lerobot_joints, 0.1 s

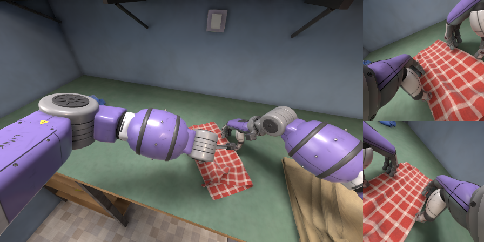R joints 79 41 -58 91 59 -55 11, 587 -133 35, -2 6 -100, 85 53 2, 55, tips 15 11 124, 21 82 125, 4 82 125, -13 83 122. L joints 106 18 -105 102 36 -83 116, 522 -6 20, 5 -9 -99, -94 -33 -2, 56, tips 15 -11 124, 21 -82 125, 4 -82 125, -13 -82 121. Torso joints 407. Base. Head 8 42. Camera 177 11 494, 74 10 -67, 14 -99 0
{"right_j1.pos": 79.1, "right_j2.pos": 41.4, "right_j3.pos": -58.5, "right_j4.pos": 90.9, "right_j5.pos": 58.7, "right_j6.pos": -55.5, "right_j7.pos": 10.6, "right_grip.pos": 58, "right_thumb_x.pos": 14.7, "right_thumb_y.pos": 11.5, "right_thumb_z.pos": 123.7, "right_index_x.pos": 21.4, "right_index_y.pos": 81.7, "right_index_z.pos": 125.0, "right_middle_x.pos": 3.7, "right_middle_y.pos": 81.9, "right_middle_z.pos": 125.0, "right_ring_x.pos": -13.0, "right_ring_y.pos": 82.8, "right_ring_z.pos": 121.8, "left_j1.pos": 105.7, "left_j2.pos": 18.4, "left_j3.pos": -105.1, "left_j4.pos": 101.8, "left_j5.pos": 35.9, "left_j6.pos": -82.9, "left_j7.pos": 116.0, "left_grip.pos": 58, "left_thumb_x.pos": 14.8, "left_thumb_y.pos": -11.3, "left_thumb_z.pos": 124.4, "left_index_x.pos": 21.1, "left_index_y.pos": -81.8, "left_index_z.pos": 125.4, "left_middle_x.pos": 3.7, "left_middle_y.pos": -82.0, "left_middle_z.pos": 125.1, "left_ring_x.pos": -12.8, "left_ring_y.pos": -82.2, "left_ring_z.pos": 121.3, "t1.pos": 407.4, "forward.pos": 0.0, "left.pos": 0.0, "turn_left.pos": 0.0, "pan.pos": 7.9, "tilt.pos": 41.9}

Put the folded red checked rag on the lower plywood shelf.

{"right_j1.pos": 79.0, "right_j2.pos": 41.4, "right_j3.pos": -58.5, "right_j4.pos": 90.8, "right_j5.pos": 58.6, "right_j6.pos": -55.3, "right_j7.pos": 10.5, "right_grip.pos": 58, "right_thumb_x.pos": 14.8, "right_thumb_y.pos": 11.8, "right_thumb_z.pos": 123.7, "right_index_x.pos": 21.3, "right_index_y.pos": 81.6, "right_index_z.pos": 125.1, "right_middle_x.pos": 3.8, "right_middle_y.pos": 81.5, "right_middle_z.pos": 125.0, "right_ring_x.pos": -12.9, "right_ring_y.pos": 82.6, "right_ring_z.pos": 121.8, "left_j1.pos": 105.6, "left_j2.pos": 18.4, "left_j3.pos": -105.1, "left_j4.pos": 101.6, "left_j5.pos": 35.6, "left_j6.pos": -82.8, "left_j7.pos": 116.1, "left_grip.pos": 58, "left_thumb_x.pos": 14.9, "left_thumb_y.pos": -11.4, "left_thumb_z.pos": 124.3, "left_index_x.pos": 21.1, "left_index_y.pos": -81.6, "left_index_z.pos": 125.4, "left_middle_x.pos": 3.7, "left_middle_y.pos": -81.7, "left_middle_z.pos": 125.1, "left_ring_x.pos": -12.8, "left_ring_y.pos": -82.0, "left_ring_z.pos": 121.3, "t1.pos": 407.5, "forward.pos": 0.0, "left.pos": 0.0, "turn_left.pos": 0.0, "pan.pos": 7.9, "tilt.pos": 41.9}
